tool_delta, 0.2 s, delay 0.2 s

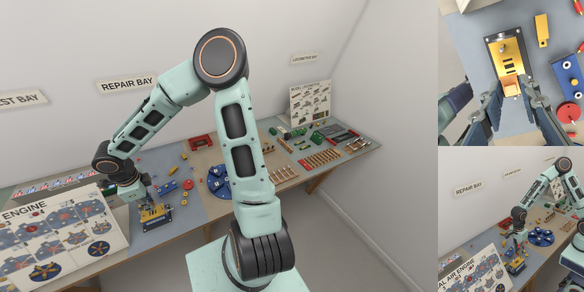R -275 567 246, 1 100 0, -38 1 92, 26. Base. Camera 714, 0 71 71, 100 0 0

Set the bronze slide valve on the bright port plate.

R512500553500501499491 B500500500
